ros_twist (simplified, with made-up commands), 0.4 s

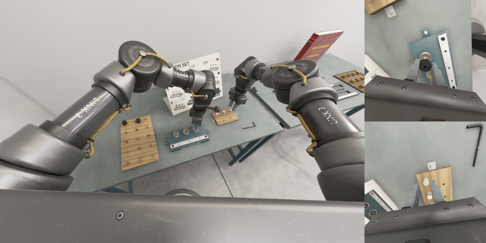R 677 -308 57, 0 0 -100, -94 -33 0, 29. L 514 -68 79, 0 0 -100, -97 23 0, 29. Base. Camera 123 2 646, 59 2 -81, 3 -100 0

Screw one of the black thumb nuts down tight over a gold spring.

right_twist: {linear: {x: 0.000, y: 0.000, z: 0.000}, angular: {x: 0.00, y: 0.00, z: 0.00}}
right_gripper: {position: 0.029}
left_twist: {linear: {x: -0.001, y: 0.000, z: 0.000}, angular: {x: 0.00, y: 0.01, z: -2.08}}
left_gripper: {position: 0.000}
cmd_vel: {linear: {x: 0.000, y: 0.000}, angular: {z: 0.000}}
